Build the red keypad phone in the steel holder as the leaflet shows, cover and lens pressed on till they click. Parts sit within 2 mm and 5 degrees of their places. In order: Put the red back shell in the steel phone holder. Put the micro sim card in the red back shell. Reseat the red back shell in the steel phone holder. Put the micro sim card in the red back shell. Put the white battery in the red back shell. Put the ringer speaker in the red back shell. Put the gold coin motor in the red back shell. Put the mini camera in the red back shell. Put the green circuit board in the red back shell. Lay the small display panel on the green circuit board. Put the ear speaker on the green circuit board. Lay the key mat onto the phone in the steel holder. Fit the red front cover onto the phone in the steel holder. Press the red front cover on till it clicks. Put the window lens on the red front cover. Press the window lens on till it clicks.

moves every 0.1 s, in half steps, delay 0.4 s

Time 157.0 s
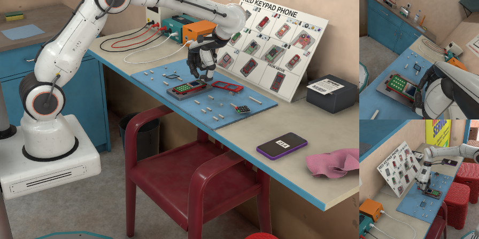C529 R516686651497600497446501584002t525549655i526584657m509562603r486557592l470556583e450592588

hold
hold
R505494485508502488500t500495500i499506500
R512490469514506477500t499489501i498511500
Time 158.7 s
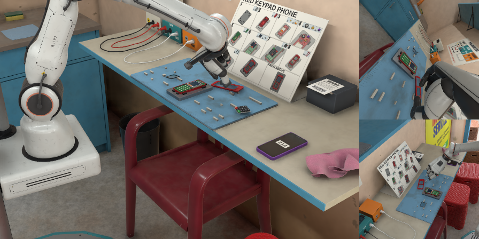C529 R536680622541590517463499593019t524538655i524595657m509562605r486557594l470556584e435580570

R530510468488508533500
R529516470490508533500
R527524472490506531500
R517530482494504520500
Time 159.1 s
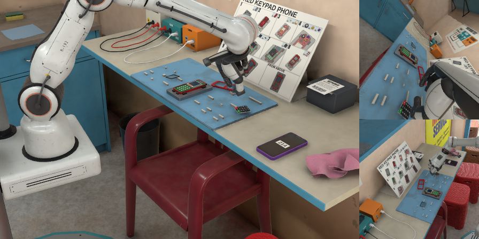C529 R545682611519598506470500595019t524538655i524595657m509562605r486557594l470556584e451589569

R505532493497502507500
R496518501
hold
R498498500
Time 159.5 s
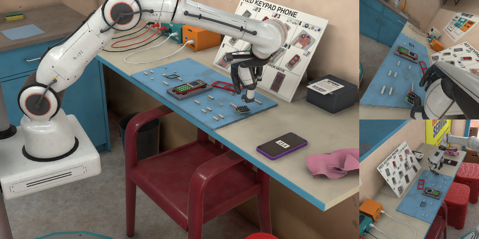C529 R550687604496600499475500597019t524538655i524595657m509562605r486557594l470556584e466603569

hold
hold
hold
R496498501
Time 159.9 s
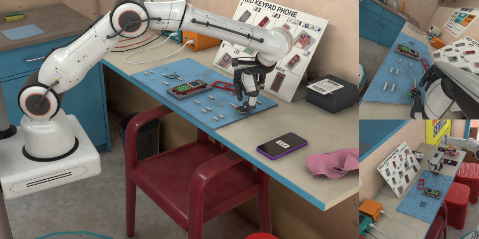C529 R550690604495600498475501597019t524538655i524595657m509562605r486557594l470556584e466603569

hold
hold
R498498500
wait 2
R498506500
R498516500
R496518499
R496514499
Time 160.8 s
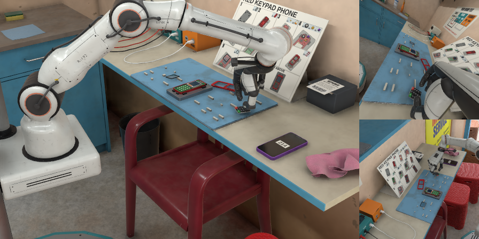C529 R550690604495600498475501597019t524538655i524595657m509562605r486557594l470556584e466603569

R498510498500500500500
R498508500
R498504500
hold
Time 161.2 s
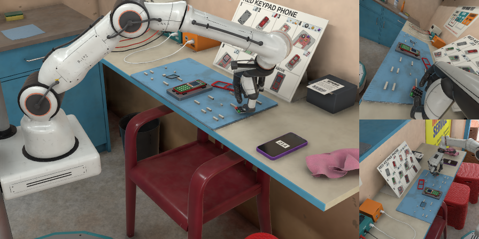C529 R550694604495600498475501597019t524538655i524595657m509562605r486557594l470556584e466603569

Rt501507500i501497500
Rt501509500i501494500
hold
Rt500498499i500499499
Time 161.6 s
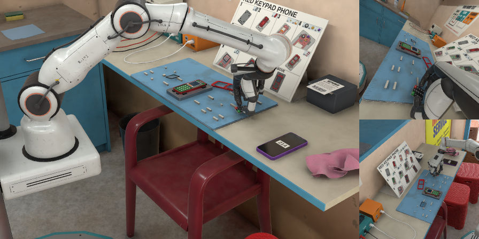C529 R550695604495600498475501597019t524538655i524595657m509562605r486557594l470556584e467604569

Rt500501498i500496498m500500498r499501498l501500498
Rm500499495r500500496l501500496
Rt500503499r500500496
Rm500500495r500500496l500500496
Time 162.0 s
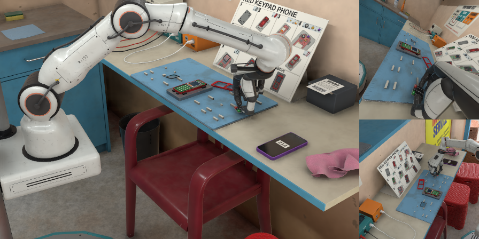C529 R550695604495600498475501597013t524543656i525593658m509562605r486557594l470556584e467604569

Rm500500495r500500496l500501497
Rr500501496l500501497
Rm500501497l500501497
Rm500501498r499502498
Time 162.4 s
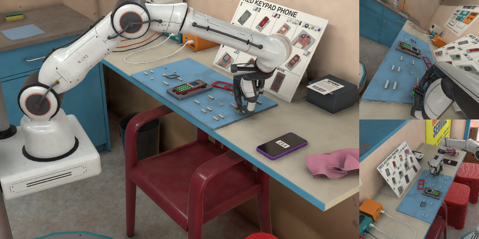C529 R550695604495600498475501597013t524541655i524592657m509561601r486557589l470556581e467604569

R498492500
R498484500
R498468498
R496456501500502500500
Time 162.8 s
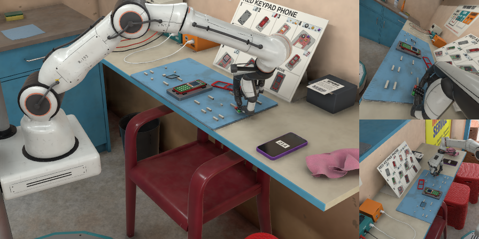C529 R550695604495600498475501597014t524541655i524592657m509562595r486558585l469557576e467604569

R489456506500516498500
R482466512498530498500
R476478515498534498500
R477488517500536498500
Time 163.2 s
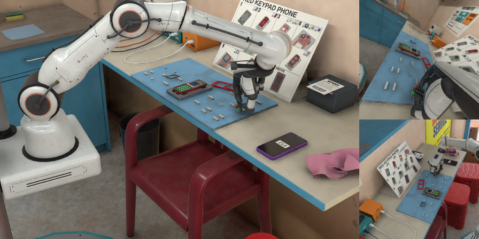C529 R550691604495600498476501597014t524541655i524592657m509562595r486559584l469557576e465602569

R476492515500536498500
R476494515500536498500
R474496515499536496500
R474498515499536496500
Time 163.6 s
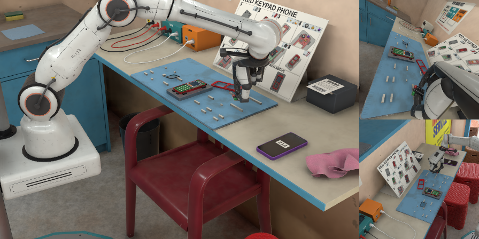C529 R546685607495600498497502600014t524541655i524592657m509562595r486559584l469557576e455592569

R474498515499536496500
R476498515499536496500
R476496515499536496500
R476496515499536496500
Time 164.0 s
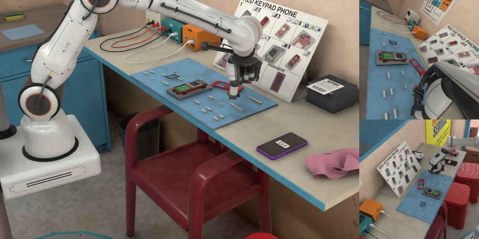C529 R541684610495600498525503597014t524541655i524592657m509562595r486559584l469557576e443583570

R474498515500536498500
R475498517500536498500
R477498517499536496500
R476496515499534496500
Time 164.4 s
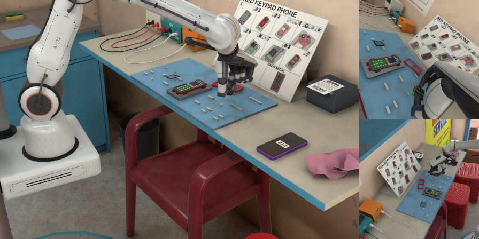C529 R536684614497600499551503586014t524541655i524592657m509562595r486559584l469557576e431578570

R474496515500534498500
R474498515500536498500
R478498514498532498500
R480498514498528498500
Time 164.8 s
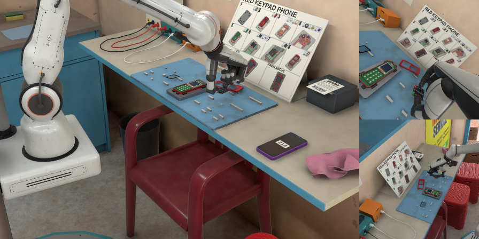C529 R531684618498600500573502568014t524541655i524592657m509562595r486559584l469557576e420575571

R480498514500528498500
R480498514500528498500
R482500514500528500500
R482500514500528500500
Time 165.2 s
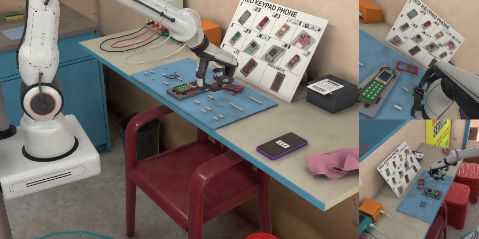C529 R527684621499600500588501547014t524541655i524592657m509562595r486559584l469557576e413573571

R480500514500530500500
R476498515500534500500
R476500515498536500500
R478500514498536500500
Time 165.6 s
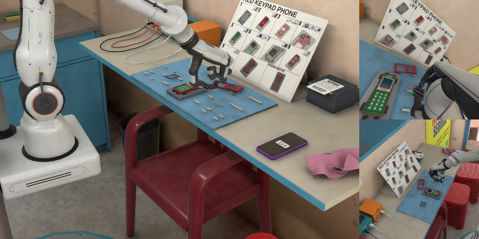C529 R523684624499600500596500527014t524541655i524592657m509562595r486559584l469557576e409572571

R478500514500536500500
R476500515500536500500
R476500515500536500500
R477500517500536500500
